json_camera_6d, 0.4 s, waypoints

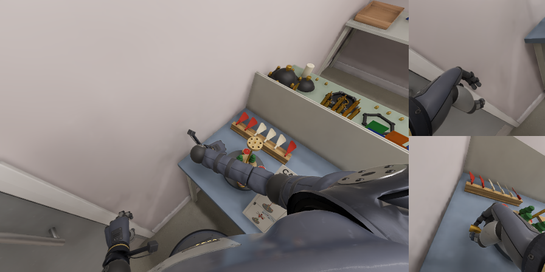R 50 75 881, -7 33 94, 86 -45 23, 7, tips 16 30 124, 15 60 126, 7 45 63, -10 42 57, -21 41 52. L -281 336 658, -11 36 93, 43 86 -28, 30, tips 15 -24 124, 23 -69 125, 7 -69 125, -10 -40 66, -21 -39 60. Base. Head -21 55. Camera 1575, 0 -57 -82
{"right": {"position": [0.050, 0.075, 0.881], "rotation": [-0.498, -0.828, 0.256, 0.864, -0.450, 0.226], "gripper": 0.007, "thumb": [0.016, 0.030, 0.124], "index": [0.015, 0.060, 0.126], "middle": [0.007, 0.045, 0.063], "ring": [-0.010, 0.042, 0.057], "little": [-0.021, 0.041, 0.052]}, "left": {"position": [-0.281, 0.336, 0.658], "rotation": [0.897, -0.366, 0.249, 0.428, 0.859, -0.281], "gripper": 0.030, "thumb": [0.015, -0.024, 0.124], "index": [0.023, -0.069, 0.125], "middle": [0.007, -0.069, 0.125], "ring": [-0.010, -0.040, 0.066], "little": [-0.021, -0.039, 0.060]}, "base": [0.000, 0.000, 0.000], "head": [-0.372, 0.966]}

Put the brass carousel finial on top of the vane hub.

{"right": {"position": [0.046, 0.084, 0.869], "rotation": [-0.704, -0.620, 0.346, 0.710, -0.609, 0.354], "gripper": 0.000, "thumb": [0.017, 0.043, 0.121], "index": [0.017, 0.047, 0.121], "middle": [0.007, 0.045, 0.062], "ring": [-0.010, 0.043, 0.056], "little": [-0.022, 0.041, 0.051]}, "left": {"position": [-0.281, 0.336, 0.658], "rotation": [0.897, -0.366, 0.248, 0.428, 0.859, -0.280], "gripper": 0.030, "thumb": [0.015, -0.024, 0.124], "index": [0.023, -0.069, 0.125], "middle": [0.007, -0.069, 0.125], "ring": [-0.010, -0.040, 0.066], "little": [-0.021, -0.039, 0.060]}, "base": [0.000, 0.000, 0.000], "head": [-0.369, 0.966]}
